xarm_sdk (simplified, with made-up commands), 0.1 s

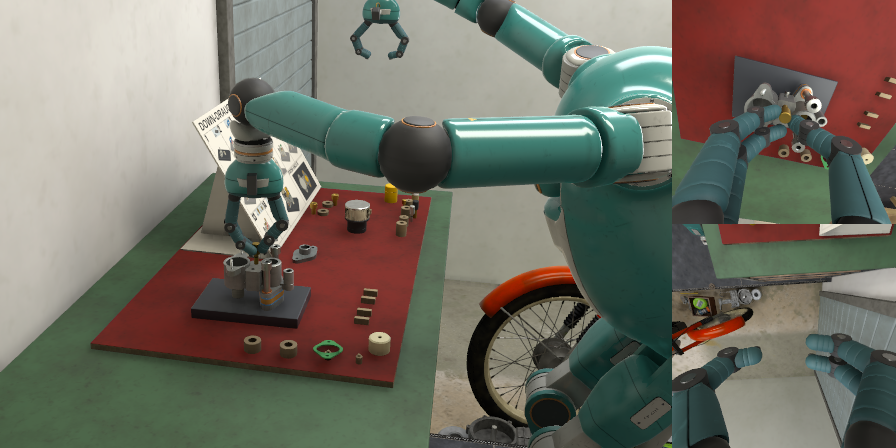R 540 -526 297, 1 0 -100, 100 1 1, 42, tips 0 -30 129, 12 29 130, -12 29 130. L 628 239 123, 1 0 -100, -98 -21 -1, 3, tips 0 13 145, 12 -11 147, -12 -4 145. Base. Camera 304 1259 610, 17 -91 -39, -98 -19 2
right.set_servo_cartesian([540.0, -525.9, 297.4, 179.6, 0.1, 90.5])
right.set_gripper_position(286)
right.move_thumb(0.0, -30.4, 129.0)
right.move_index(11.5, 29.0, 130.3)
right.move_middle(-11.5, 29.4, 130.4)
left.set_servo_cartesian([628.0, 239.5, 123.3, -179.4, 0.0, -78.0])
left.set_gripper_position(20)
left.move_thumb(0.0, 12.7, 144.8)
left.move_index(11.5, -10.8, 146.5)
left.move_middle(-11.5, -3.9, 144.5)
base.move(0.0, 0.0, 0.0)

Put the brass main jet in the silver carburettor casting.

right.set_servo_cartesian([539.9, -526.0, 297.4, 179.6, 0.1, 90.5])
right.set_gripper_position(283)
right.move_thumb(0.0, -30.0, 129.0)
right.move_index(11.5, 28.9, 130.4)
right.move_middle(-11.5, 29.1, 130.3)
left.set_servo_cartesian([628.0, 239.5, 117.3, -179.4, -0.1, -78.0])
left.set_gripper_position(0)
left.move_thumb(0.0, 9.2, 143.4)
left.move_index(11.5, -5.8, 144.5)
left.move_middle(-11.5, -4.0, 144.5)
